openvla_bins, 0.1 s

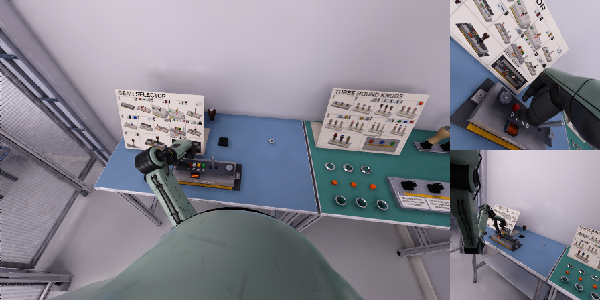R -160 47 813, 27 52 81, 17 -85 49, 11, tips 20 35 149, 21 78 150, 8 53 90, -13 48 80. Base. Camera 1647, 0 -58 -81

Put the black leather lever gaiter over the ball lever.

128 128 128 128 128 128 133 128 117 127 130 137 128 128 146 146 128 128 128 128 128 128
